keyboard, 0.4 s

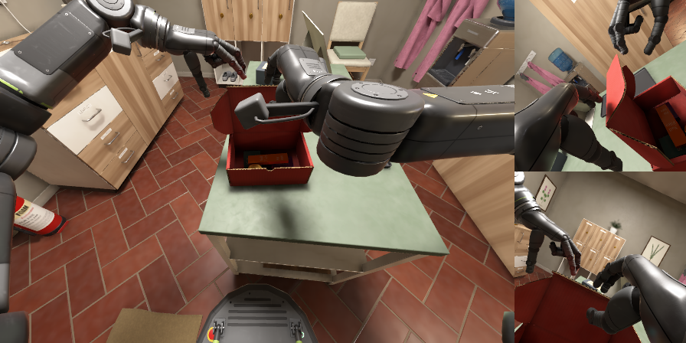R 31 168 335, -26 71 66, -3 -68 73, 32, tips 15 23 124, 24 70 125, 6 70 125, -10 40 66, -21 39 59. L -85 199 442, 39 91 13, -90 41 -13, 91, tips 15 6 125, 24 -100 126, 6 -99 126, -10 -41 66, -21 -39 60. Base. Head 0 41. Camera 443, 0 78 62, 100 0 0

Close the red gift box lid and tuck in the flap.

R> d21 r13 s5 k13 q9 l5 x1 L> d1 x1
